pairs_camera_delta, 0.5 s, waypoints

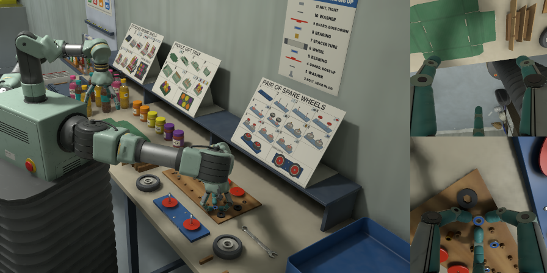R 39 274 1479, -4 89 46, -91 -23 35, 27, tips 0 -21 133, 19 11 133, -18 11 133. L -448 -152 1721, -4 89 46, 84 28 -46, 142, tips 0 82 147, 71 -41 147, -71 -41 147. Base. Camera 923, 4 -89 -46

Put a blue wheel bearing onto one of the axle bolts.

R: position x=+0 y=+0 z=+0 rotation rx=-0.1 ry=+0.0 rz=-0.2 grip=-13 thumb thumb_x=+0 thumb_y=+7 thumb_z=+0 index index_x=-6 index_y=-4 index_z=+0 middle middle_x=+6 middle_y=-4 middle_z=+0 | L: position x=+0 y=+0 z=+0 | base forward=+0 left=+0 turn_left=+0.0
